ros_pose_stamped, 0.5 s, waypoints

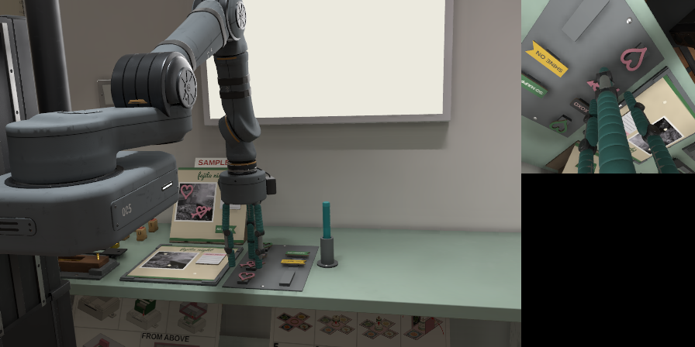R 171 474 21, 0 0 -100, -1 -100 0, 55. Base. Camera 497 -640 463, -24 95 -21, 97 24 -5
pose: {position: {x: 0.1709, y: 0.4745, z: 0.0209}, orientation: {x: -1.000, y: 0.007, z: -0.001, w: 0.000}}
gripper: {position: 0.0555}
base: {forward: 0.0000, left: 0.0000, turn_left: 0.000}

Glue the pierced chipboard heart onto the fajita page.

pose: {position: {x: 0.1710, y: 0.4751, z: 0.0183}, orientation: {x: -1.000, y: 0.003, z: -0.002, w: 0.005}}
gripper: {position: 0.0305}
base: {forward: -0.0006, left: 0.0000, turn_left: 0.000}
